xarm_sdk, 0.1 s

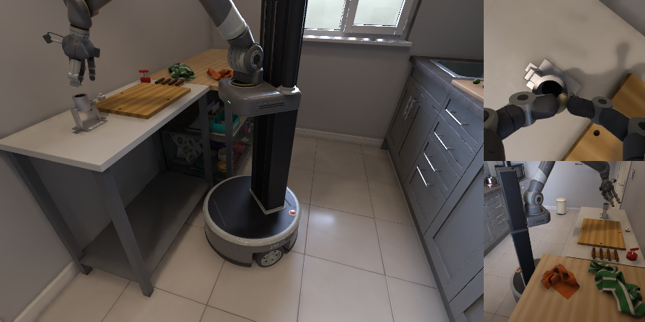R 707 -122 1026, 34 -5 -94, -10 -99 2, 8, tips 0 -18 158, 30 112 167, 0 13 160, -30 109 168. Base. Camera 479 989 1315, -32 -76 -56, -93 38 1
arm.set_servo_cartesian([707.3, -122.4, 1026.4, 179.1, -20.3, -5.5])
arm.set_gripper_position(42)
arm.move_thumb(0.0, -18.1, 157.6)
arm.move_index(30.3, 112.2, 167.3)
arm.move_middle(0.0, 12.7, 160.3)
arm.move_ring(-30.3, 108.9, 168.2)
base.move(0.0, 0.0, 0.0)

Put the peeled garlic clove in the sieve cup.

arm.set_servo_cartesian([710.3, -108.6, 1011.8, 179.0, -20.2, -4.2])
arm.set_gripper_position(0)
arm.move_thumb(0.0, -15.4, 156.5)
arm.move_index(30.3, 115.7, 164.6)
arm.move_middle(0.0, 9.2, 158.2)
arm.move_ring(-30.3, 108.7, 168.4)
